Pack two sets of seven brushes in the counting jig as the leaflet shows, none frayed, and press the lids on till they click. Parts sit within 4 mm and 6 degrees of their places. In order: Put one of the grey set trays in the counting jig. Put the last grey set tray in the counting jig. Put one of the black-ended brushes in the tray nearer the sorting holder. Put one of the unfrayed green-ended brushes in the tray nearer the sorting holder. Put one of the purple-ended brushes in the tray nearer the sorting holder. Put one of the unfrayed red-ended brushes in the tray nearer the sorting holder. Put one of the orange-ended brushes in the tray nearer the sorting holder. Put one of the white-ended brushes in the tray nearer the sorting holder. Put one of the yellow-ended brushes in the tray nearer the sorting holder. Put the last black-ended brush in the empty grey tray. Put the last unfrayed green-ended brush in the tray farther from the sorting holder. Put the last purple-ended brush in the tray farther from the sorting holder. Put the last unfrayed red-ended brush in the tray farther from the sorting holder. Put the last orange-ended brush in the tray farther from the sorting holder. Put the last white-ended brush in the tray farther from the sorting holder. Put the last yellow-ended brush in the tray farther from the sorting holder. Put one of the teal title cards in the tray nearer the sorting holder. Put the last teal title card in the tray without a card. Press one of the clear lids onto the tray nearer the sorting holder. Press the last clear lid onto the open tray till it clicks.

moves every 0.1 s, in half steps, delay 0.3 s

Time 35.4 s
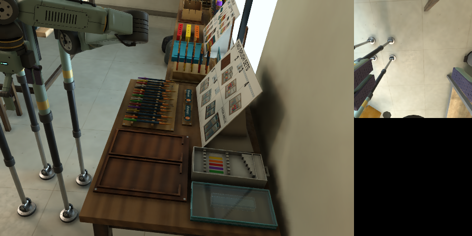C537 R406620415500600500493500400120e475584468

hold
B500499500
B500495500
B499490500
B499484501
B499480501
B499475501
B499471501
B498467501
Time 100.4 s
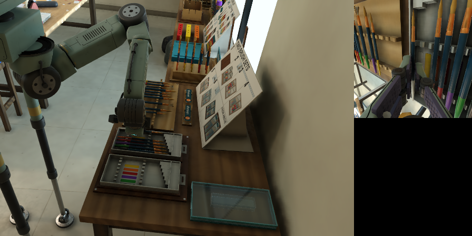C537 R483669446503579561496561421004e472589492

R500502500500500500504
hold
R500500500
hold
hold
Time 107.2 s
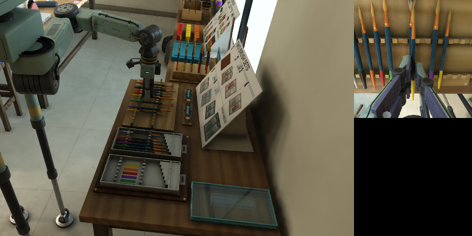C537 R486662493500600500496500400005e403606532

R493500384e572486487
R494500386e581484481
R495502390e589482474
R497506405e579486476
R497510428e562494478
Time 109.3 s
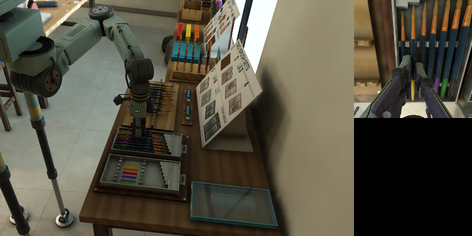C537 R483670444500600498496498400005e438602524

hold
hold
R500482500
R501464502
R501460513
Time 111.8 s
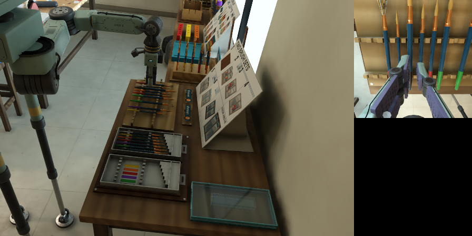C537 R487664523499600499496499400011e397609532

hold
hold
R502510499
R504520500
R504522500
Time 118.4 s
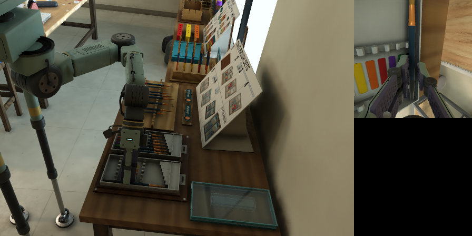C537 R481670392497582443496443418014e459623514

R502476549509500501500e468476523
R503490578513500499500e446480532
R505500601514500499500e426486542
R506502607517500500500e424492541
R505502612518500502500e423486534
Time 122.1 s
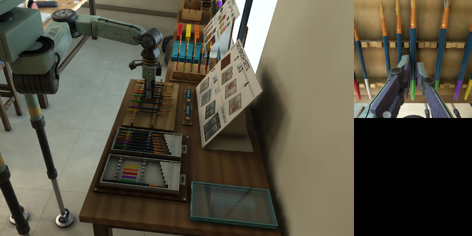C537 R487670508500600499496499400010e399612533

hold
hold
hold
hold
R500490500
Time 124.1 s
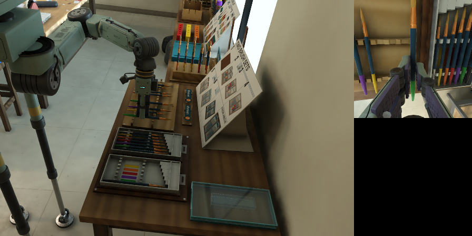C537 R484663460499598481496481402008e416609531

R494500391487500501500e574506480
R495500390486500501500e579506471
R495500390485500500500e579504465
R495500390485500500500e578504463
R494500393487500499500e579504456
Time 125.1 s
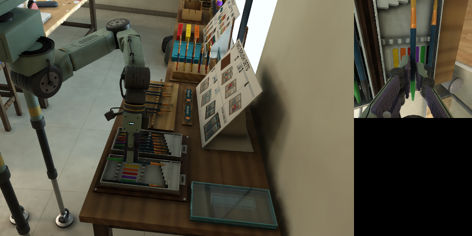C537 R481663403497592460496460408008e456610516

R502516495
R503510501
hold
R500502500
hold
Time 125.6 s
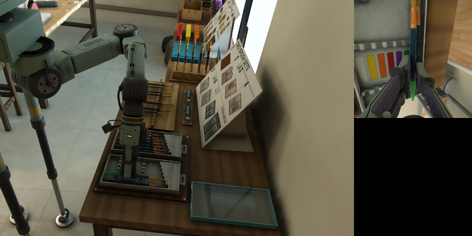C537 R481667395498590456496456410008e463612510

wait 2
R500508500
R500516500
R500516500
R500510500
R500506500
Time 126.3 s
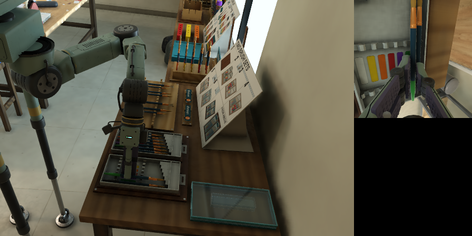C537 R481669395498590456496456410008e463613510

R500504500500500500510
R500502500500500500507
hold
hold
hold
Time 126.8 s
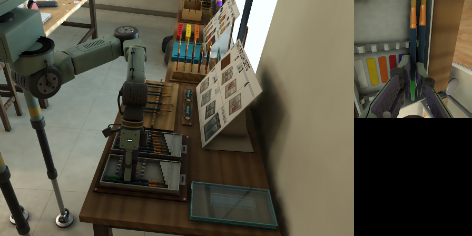C537 R481671395498590456496456410011e463614510

hold
R500482506
R501464513500500500496
R501456519e481476512
R501462525503500501500
R504478548508500499500
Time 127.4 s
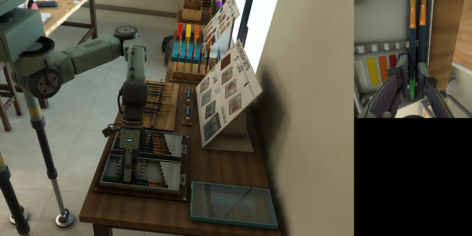C537 R481670395498590456496456410015e463614511

R504492576513500499500
R504500597514500499500
R505500610515500500500e421492546
R506500614517500500500e421488540
R507502616517500500500e421486533
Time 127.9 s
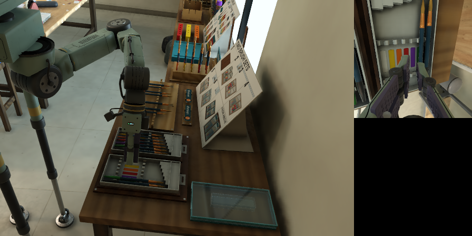C537 R481662406499592461496461408011e455609516

R505502612517500500500
R507502616518500502500
R506500614519500499500
R504502614519500499500e432486514
R505500612519500499500e439482509
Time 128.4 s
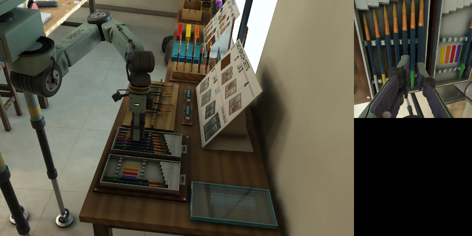C537 R483662435499596473496473404011e434608527

R506500614520500501500e445484507
R505500612517500500500e446488504
R506502607517500500500
R505506595515500500500
R504510571513500499500
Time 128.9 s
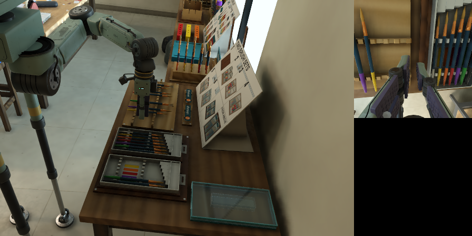C537 R484662464500599489496489401011e416606531

R502516542
R501518519
R502516506
hold
hold
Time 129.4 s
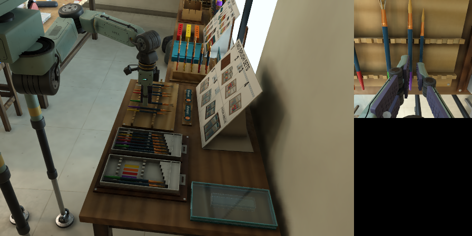C537 R485664485500600499496499400011e407606532

R499500498
hold
hold
R501512502
R503522501e503504501
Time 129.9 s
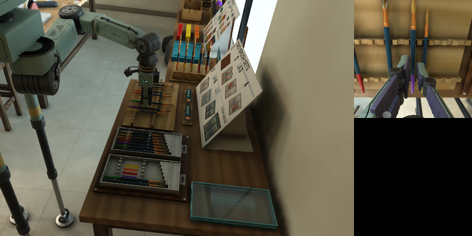C537 R485666486500600499496499400011e407607532

R503522501
R500514500
R500508500
R500504500502500499500
hold
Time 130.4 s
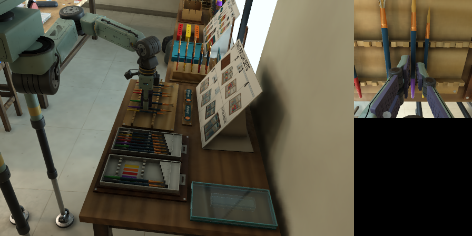C537 R486669486500600499496499400011e407608532

hold
hold
R500500500500500500489
hold
hold
hold
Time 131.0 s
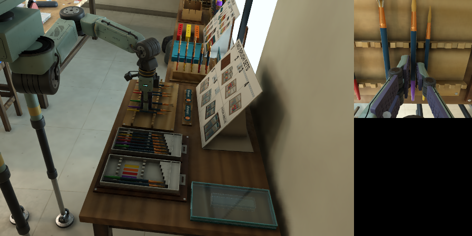C537 R485670486500600500496500400011e407608532

hold
hold
hold
hold
R500488500
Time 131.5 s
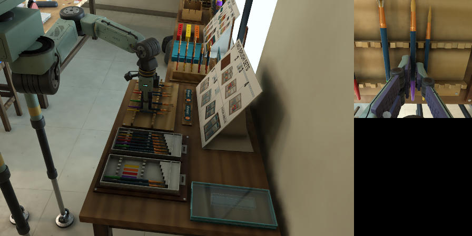C537 R485670486500600500496500400008e407608532

R499468498
R499460486498500501500
R498464462494500500500
R497480432490500502500e527494498
R497492405486500501500e542500497
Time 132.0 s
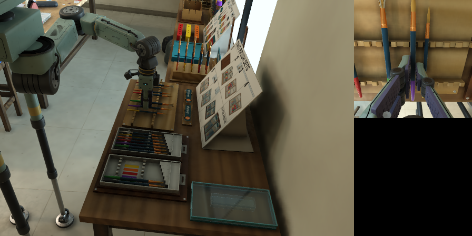C537 R485668486500600500496500400007e407607532

R495498388483500500500e550506495
R494500382481500501500e554510496
R494502380479500502500e563512490
R494502380479502502500e565514490
R494500382481500501500e570516486
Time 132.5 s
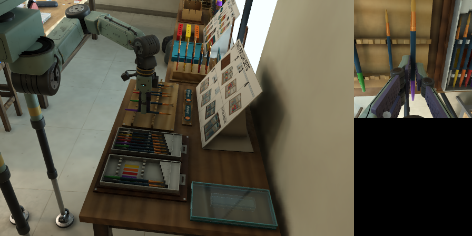C537 R485662467500600491496491400007e416606531

R494500380480500499500e572514480
R494500380480500499500e577512472
R494500380481500501500e580512469
R494500380479500502500e582514462
R495502384481500501500e580514458
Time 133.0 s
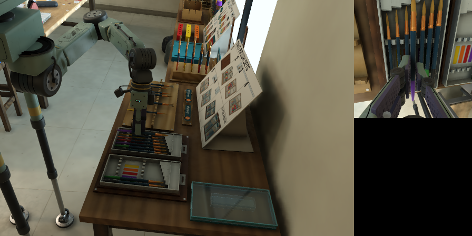C537 R483663437499597475496475403007e434608527

R496504392480500499500e571516457
R497510415485500500500e555518465
R497516443489500500500e537518475
R500522472e519516488
R501522491e506514498
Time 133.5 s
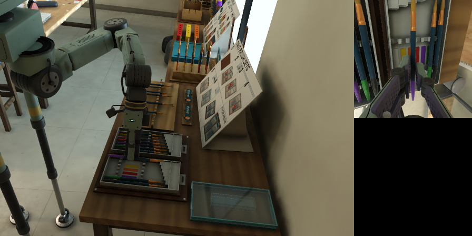C537 R481663407498592461496461408007e455610517

R502514499e499504503
hold
hold
R500500500
hold
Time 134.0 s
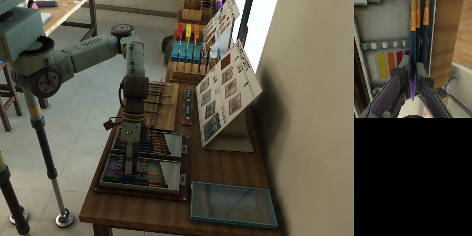C537 R481668399498590456496456410007e460613513

hold
R500508500
R500516500
R500516500
R500510500
R500506500
R500504500500500500510
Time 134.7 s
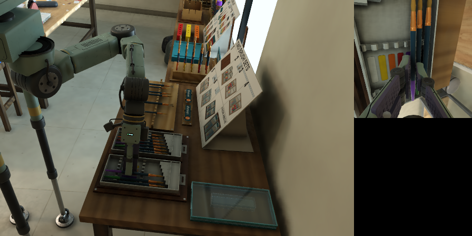C537 R481669399498590457496457410007e460614513

R500502500500500500506
hold
hold
hold
hold
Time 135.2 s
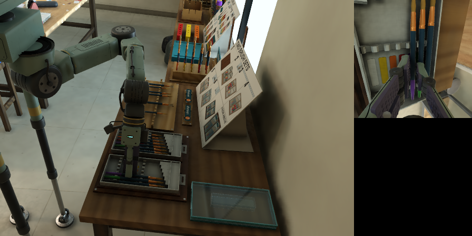C537 R481671399498590457496457410013e460615513

R500482506
R501464513500500500497
R501456519
R501460523502500499500
R502476549504500500500e459482527
R504490576509500501500e442492538
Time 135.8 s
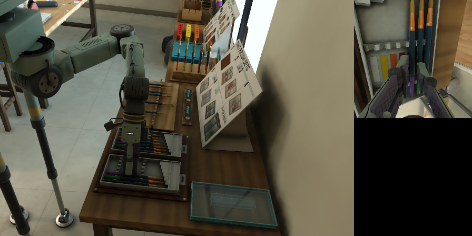C537 R481667400498590457496457410013e459614514

R505500599511500500500e426502542
R506500607513500499500e420504542
R505502612513500501500e418496537
R505502612515500500500
R506502614515500500500
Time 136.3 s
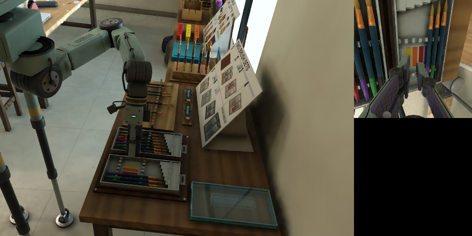C537 R482662415499592461496461408011e446611522

R505500612514500499500
R507502616514500499500e429494515
R507502616515500500500e433486511
R506502614515500500500e439490509
R505500612515500500500e445494507
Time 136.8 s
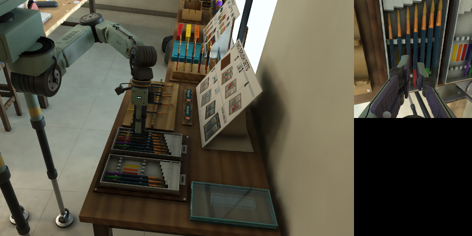C537 R483662444499596472496472404011e425612530

R506500614515500500500e446494506
R506502614514500499500e453494501
R506502614514500499500e459490499
R505502616515500500500
R505500612515500500500
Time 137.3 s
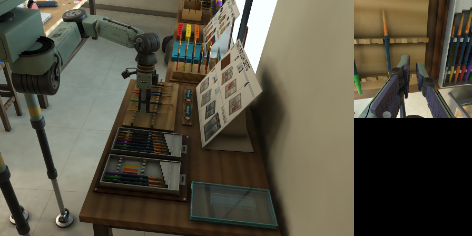C537 R484662474499599484496484401011e409610532

R506500607514500499500
R506506592513500499500e480494499
R505512573511500500500
R504516543
R502518521
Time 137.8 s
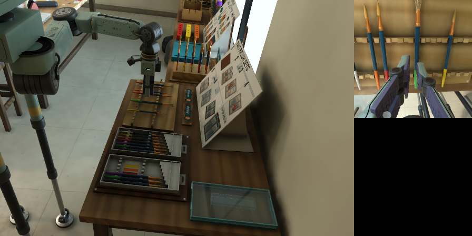C537 R486662502500600495496495400011e400610532

R500514504502500499500
R500508500
R500504500502500499500
hold
hold
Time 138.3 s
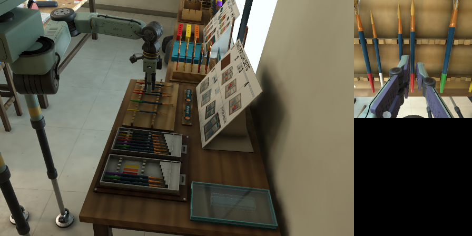C537 R486666513500600499495499400011e398611532

hold
R503510501
R503520501500498500500
R503522501
R502514499
R502508499
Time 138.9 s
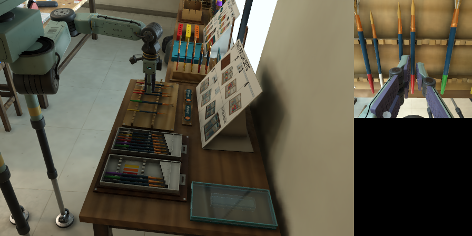C537 R486667513500600500495500400011e398611532

R500504500
hold
R500500500500500500489
hold
hold
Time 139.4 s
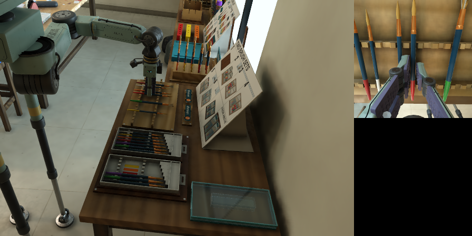C537 R487670513500600500496500400011e399613533

hold
hold
hold
R500496500
R500480500
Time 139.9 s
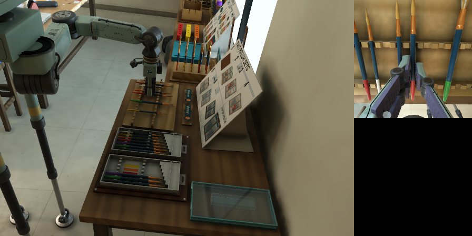C537 R487670513500600500496500400007e399613533

R500462494e501476497
R499460475498500501500e506476498
R497470449494500500500e510484498
R496486420489500500500e513494499
R495496399487500501500
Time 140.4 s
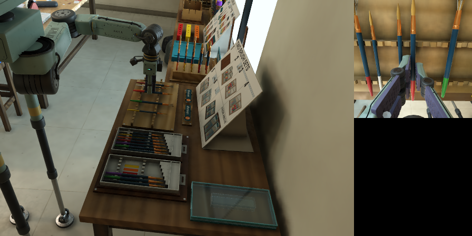C537 R487667513500600500496500400007e399611532

R494500386486502501500
R494500382484502502500e536512503
R494500382483500500500e539506500
R494500382485500500500e544504498
R494502380485500500500e551512497
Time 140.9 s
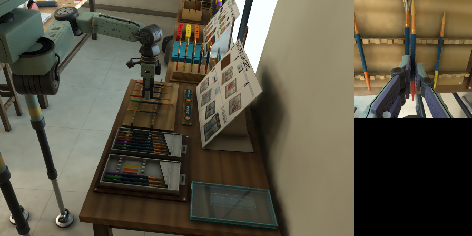C537 R486663492500600492496492400007e403610532

R494500382486500501500e557510497
R494500382484500502500e564508492
R496500379483500500500e568508488
R496502379483500500500e571508485
R494500382483500500500e576508479
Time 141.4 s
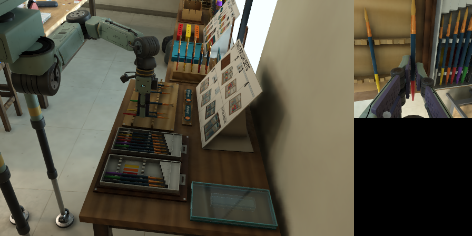C537 R484663461499598480496480402007e416611532

R494500380485500500500e582510474
R494500382485500500500e583506470
R494500380483500500500e584504463
R497502389485500500500
R496508409487500501500
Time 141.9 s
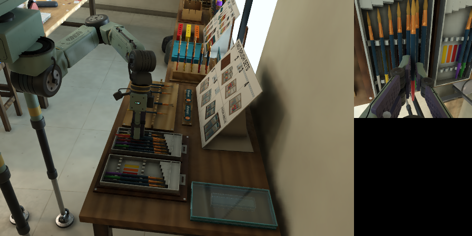C537 R483663431498595468496468405007e435612527

R497514428489500500500
R500520461
R500522483
R500516496
R500510500
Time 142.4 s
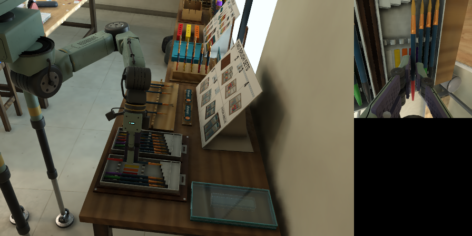C537 R481664405497590457496457410007e455614517

hold
hold
hold
R500508500
R500516500e500500500
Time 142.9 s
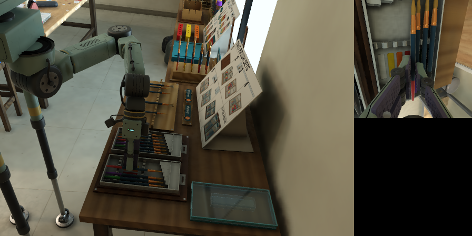C537 R481668403498590456496456410007e456616516

R500516500
R500510500
hold
R500504500500500500510
R500502500500500500507
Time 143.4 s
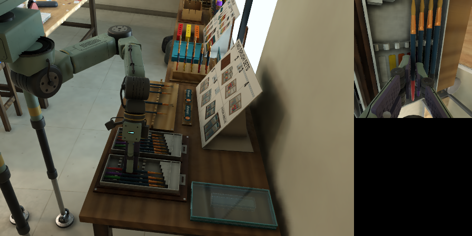C537 R481670403498590456496456410007e456616516

hold
hold
hold
hold
R500482506
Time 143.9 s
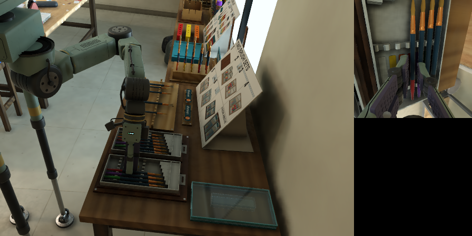C537 R481671403498590456496456410014e456617516

R501464514500500500497
R501456519
R501460525502500499500
R505476550506500500500
R505490578511500500500e442488533
R505500599511500500500e425496538
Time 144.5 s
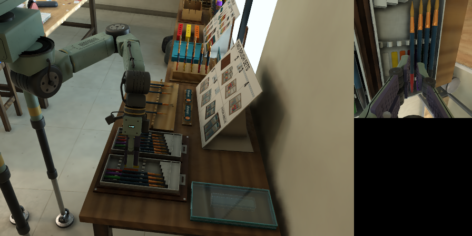C537 R481665405498590456496456410011e454615518

R505502610513500499500e415498540
R505502616513500501500e416498533
R507502616515500500500e420494527
R506500614515500500500e426492520
R505500612515500500500e431494516
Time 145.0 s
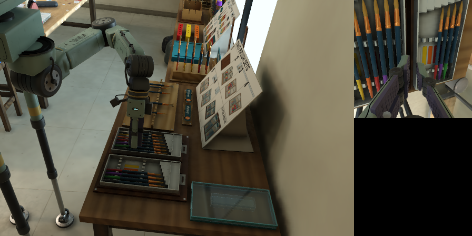C537 R482662425499593463496463407011e438613526

R507500617514500499500e432496512
R505502616514500499500e435494509
R506502614515500500500e445494507
R507500616515500500500e448494505
R507500616515500500500e454494503
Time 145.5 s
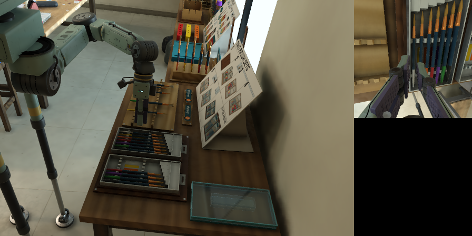C537 R484662455499597474496474403011e418613532

R506502614515500500500e460490501
R507502616515500500500e463488499
R506500614514500499500e471494498
R507500616514500499500e471492498
R505502610514500499500
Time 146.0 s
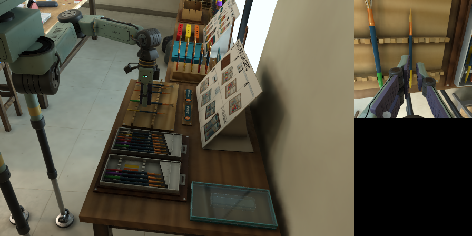C537 R485662484499599486496486401011e405611533

R505506595513500499500
R505510573511500500500
R504518543
R501520519
R500516504
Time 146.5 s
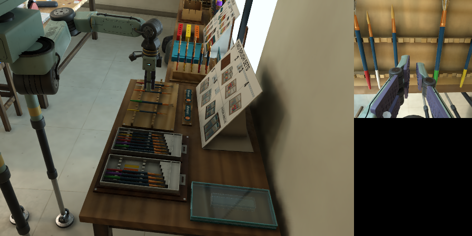C537 R486663512500600497496497400011e398610532

R500508500502500499500
hold
hold
R503512501e500498500
R503520503500498500500
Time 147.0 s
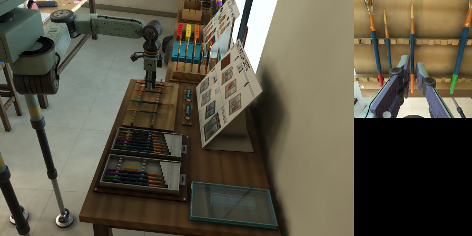C537 R487666518500600499496499400011e398612532

R503520501
R500514500
R500510500
hold
hold
